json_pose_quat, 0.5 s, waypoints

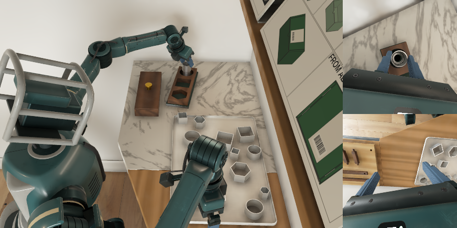R 370 -300 247, 0 0 -100, 0 100 0, 110. L 614 579 87, 43 26 -87, 53 -84 1, 41. Base. Camera 162 -763 986, 21 73 -65, 96 -27 0
{"right": {"position": [0.370, -0.300, 0.247], "rotation": [0.000, 0.000, 1.000, 0.000], "gripper": 0.110}, "left": {"position": [0.614, 0.579, 0.087], "rotation": [0.069, -0.927, -0.270, -0.250], "gripper": 0.041}, "base": [0.000, 0.000, 0.000]}

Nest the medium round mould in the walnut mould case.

{"left": {"position": [0.614, 0.579, 0.080], "gripper": 0.032}}
